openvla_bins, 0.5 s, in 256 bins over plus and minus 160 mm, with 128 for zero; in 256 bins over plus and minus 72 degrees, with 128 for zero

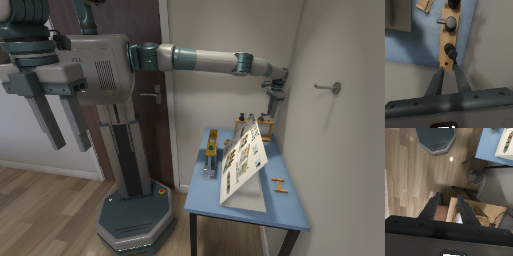R -263 34 388, 2 88 48, 99 5 -13, 52. L 509 -89 1161, 1 86 50, -12 -50 86, 31. Base. Camera 1431, -1 -88 -48

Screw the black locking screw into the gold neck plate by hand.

128 128 128 128 128 128 104 123 134 125 126 128 128 61 128 128 128
